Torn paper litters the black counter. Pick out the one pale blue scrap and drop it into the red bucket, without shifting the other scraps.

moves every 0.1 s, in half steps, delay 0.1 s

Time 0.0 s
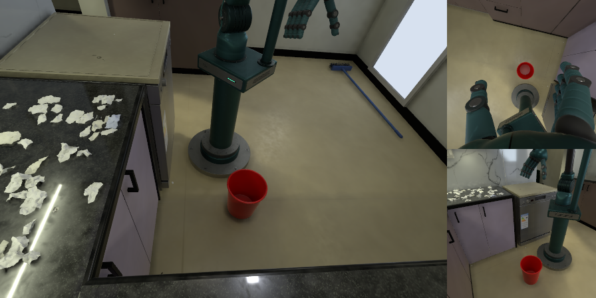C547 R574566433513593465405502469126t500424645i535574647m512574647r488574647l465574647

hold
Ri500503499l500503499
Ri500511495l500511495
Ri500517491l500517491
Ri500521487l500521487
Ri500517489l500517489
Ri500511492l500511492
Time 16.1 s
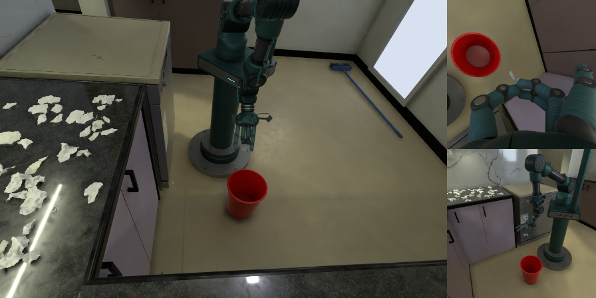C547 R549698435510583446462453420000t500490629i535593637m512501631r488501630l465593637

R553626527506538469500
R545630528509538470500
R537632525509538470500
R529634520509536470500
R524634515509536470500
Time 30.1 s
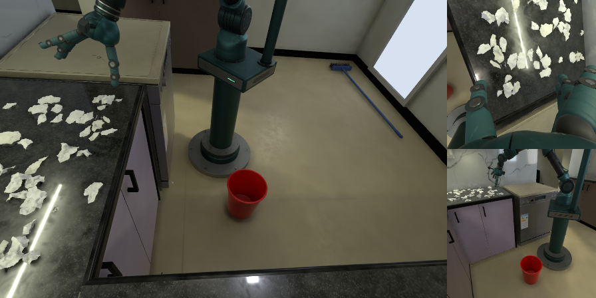C547 R414599402458585468409461515126t500424645i535602630m512574646r488574647l465602630

R482574464
R485572472
R488566479
R492550488
R496536495
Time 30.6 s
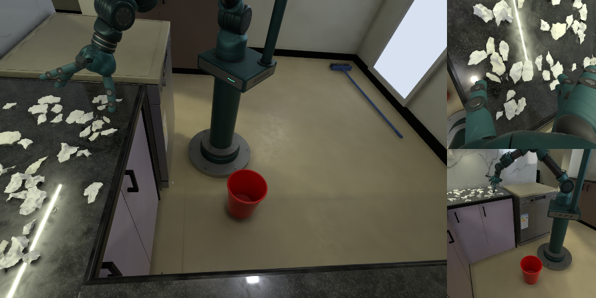C547 R410616395458585468409461515126t500424645i535602630m512574646r488574647l465602630

R499518498
hold
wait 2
R500502500
R499506498
R499510498
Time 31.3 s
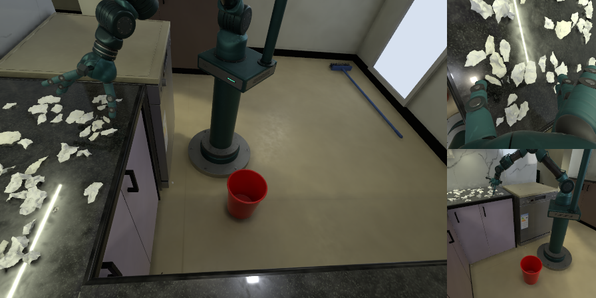C547 R410619395458585468409461515126t500424645i535602630m512574646r488574647l465602630

R499512498
R500512500
R500512500
R500510500
R500500500
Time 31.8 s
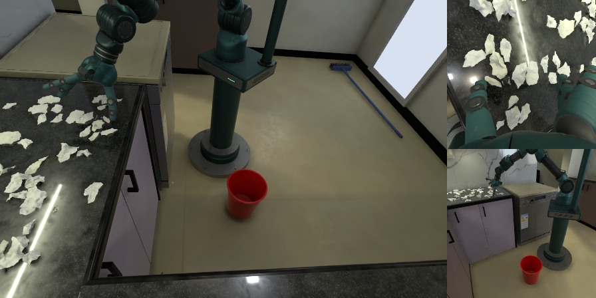C547 R410621395458585467409461515126t500424644i535602630m512574646r488574647l465602630

hold
Rt500499500
hold
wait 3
R497500497502502499500
R496500495
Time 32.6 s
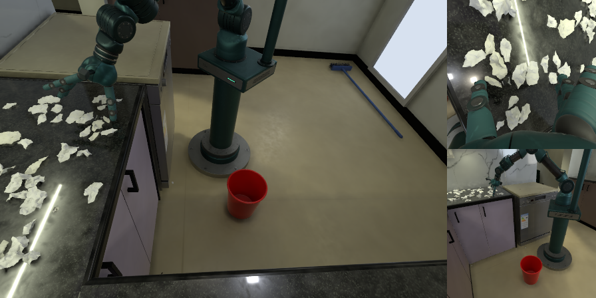C547 R410621395458585468409461515126t500423644i535602630m512574646r488574647l465602630

R492500492
R490500491t500501500
R489500490
R491500491
R492500492
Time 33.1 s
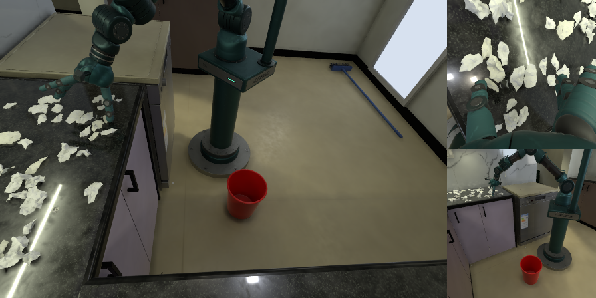C547 R408621393458585469409461515126t500424645i535602630m512574646r488574647l465602630

R493500494
hold
hold
R503494501
R503488503
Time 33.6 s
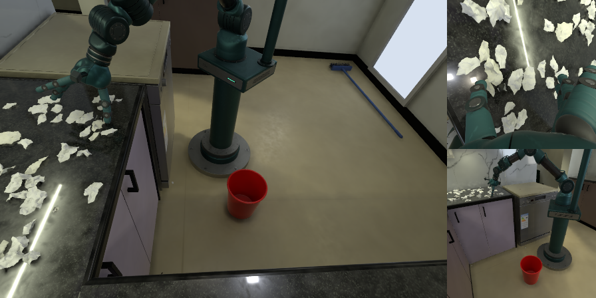C547 R407621392458585469409461515126t500424644i535602630m512574646r488574647l465602630

R507476506
R508466508
R511450510
R515440513
R519434518
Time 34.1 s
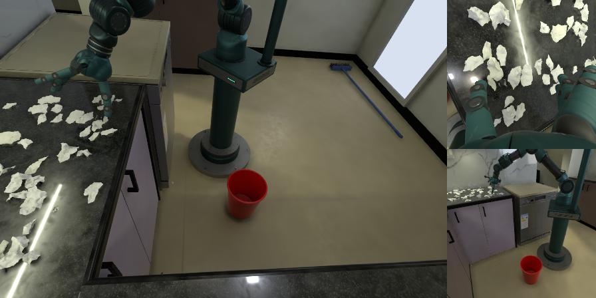C547 R409612394458585468409461516126t500424644i535602630m512574646r488574647l465602630

R522434521
R522438521
R522444521
R521458517
R517470514
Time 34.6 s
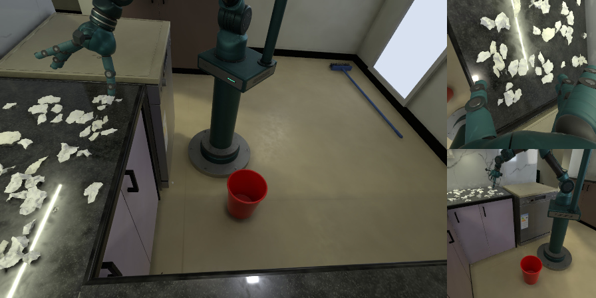C547 R414597399458585468409461516126t500424644i535602630m512574646r488574647l465602630

R508484508
hold
hold
hold
hold
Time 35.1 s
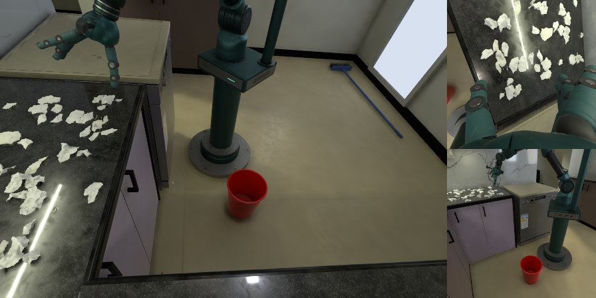C547 R416594400458585469409461515126t500424644i535602630m512574646r488574647l465602630

hold
hold
hold
hold
hold
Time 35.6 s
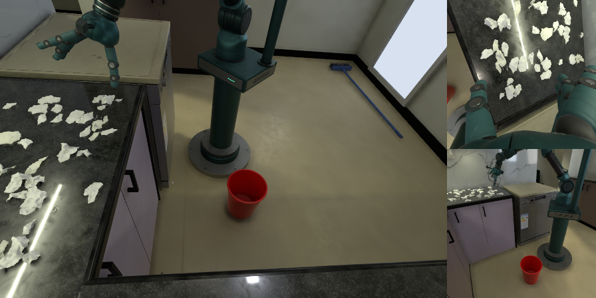C547 R416594400458585469409461515126t500424644i535602630m512574646r488574647l465602630

done
